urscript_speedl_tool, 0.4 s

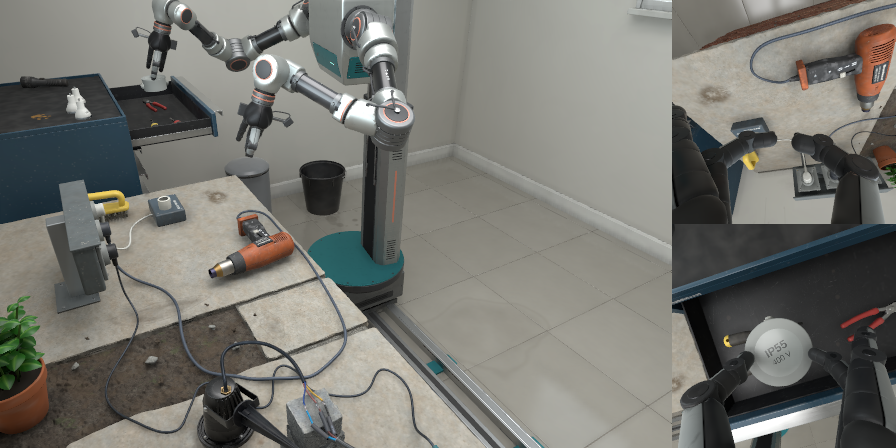R -664 425 1834, -33 94 -9, -28 0 96, 62, tips 0 -44 144, 23 85 142, 0 36 146, -23 85 142. L -242 512 1261, -32 94 -13, 21 -7 -98, 14, tips 0 17 129, 23 -102 129, 0 -15 131, -23 -102 129. Base. Camera 729, 0 50 86, 100 0 0

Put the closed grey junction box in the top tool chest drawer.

speedl(in_tool([0.000, 0.000, 0.000, 0.00, 0.00, 0.00]), a=5) # right
rq_move(160) # right
set_thumb([0.000, 0.000, 0.000]) # right
set_index([0.000, 0.000, 0.000]) # right
set_middle([0.000, 0.000, 0.000]) # right
set_ring([0.000, 0.000, 0.000]) # right
speedl(in_tool([0.000, 0.000, 0.000, 0.00, 0.00, 0.00]), a=5) # left
rq_move(225) # left
set_thumb([0.000, 0.000, 0.000]) # left
set_index([0.000, 0.000, 0.000]) # left
set_middle([0.000, 0.000, 0.000]) # left
set_ring([0.000, 0.000, 0.000]) # left
set_base([0.026, -0.148, -0.032])
